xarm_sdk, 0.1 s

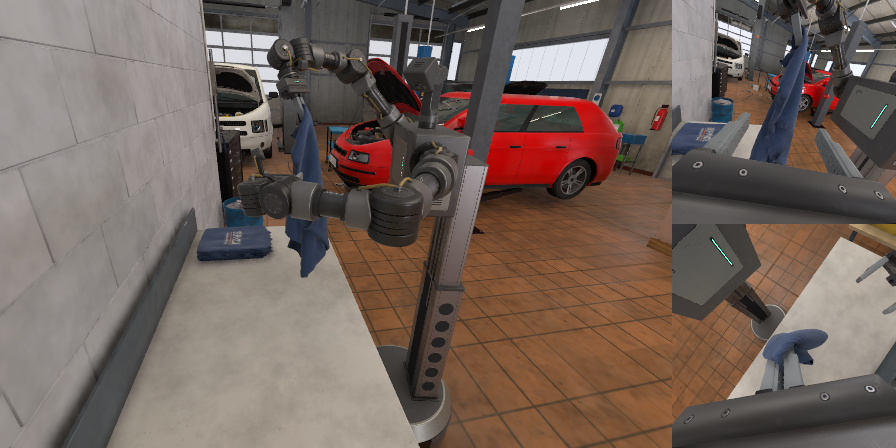R 482 33 706, -40 23 -88, 50 86 -1, 4. L 516 283 563, -12 -99 -3, -99 12 4, 91. Base. Camera 368 1154 805, -1 -91 -40, -100 -1 4
right.set_servo_cartesian([481.9, 32.9, 705.7, -179.6, -27.7, 149.6])
right.set_gripper_position(28)
left.set_servo_cartesian([516.3, 283.3, 562.6, 125.5, -87.1, -42.3])
left.set_gripper_position(701)
base.move(0.0, 0.0, 0.0)

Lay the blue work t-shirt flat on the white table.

right.set_servo_cartesian([481.5, 33.0, 706.1, -179.6, -27.8, 149.7])
right.set_gripper_position(0)
left.set_servo_cartesian([517.8, 274.2, 564.5, 175.5, -88.0, -93.2])
